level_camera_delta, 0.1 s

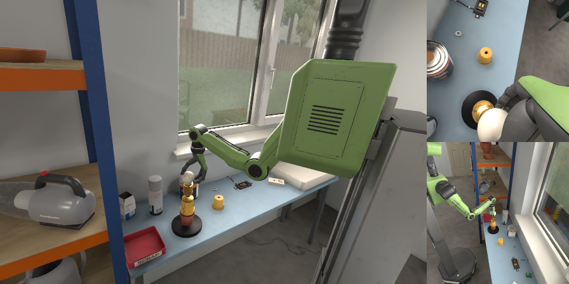R -77 517 863, -58 81 -14, 78 59 21, 54, tips 16 11 125, 21 80 125, 4 80 125, -12 76 121. Base. Camera 812, 3 36 93, 100 -7 0

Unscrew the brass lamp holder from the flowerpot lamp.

R498501501501446498483t500512498i500494499m500497499r500500500 B500500500
